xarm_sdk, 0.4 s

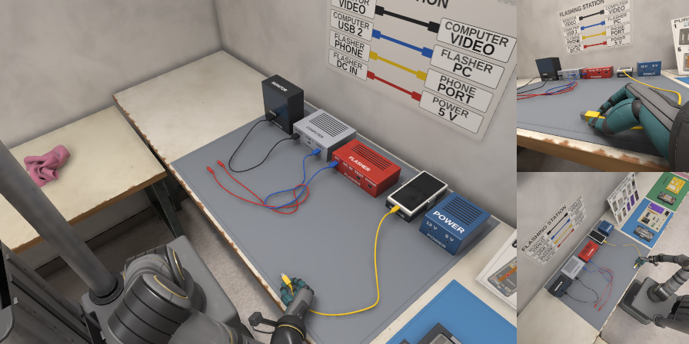R 309 -126 10, 22 81 -54, 97 -10 24, 3, tips 17 27 105, 14 47 105, 6 37 58. Base. Camera 82 -457 796, 35 62 -70, 81 -58 -11
arm.set_servo_cartesian([309.3, -126.1, 9.9, 156.3, -54.0, 103.6])
arm.set_gripper_position(28)
arm.move_thumb(17.0, 26.5, 104.5)
arm.move_index(13.7, 47.0, 105.4)
arm.move_middle(5.6, 36.5, 57.8)
base.move(0.0, 0.0, 0.0)

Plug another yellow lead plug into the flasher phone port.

arm.set_servo_cartesian([316.3, -124.2, 30.5, 161.0, -54.1, 97.3])
arm.set_gripper_position(0)
arm.move_thumb(14.5, 43.5, 98.0)
arm.move_index(16.2, 31.0, 97.9)
arm.move_middle(5.7, 36.6, 53.9)
base.move(0.0, -0.1, 0.0)
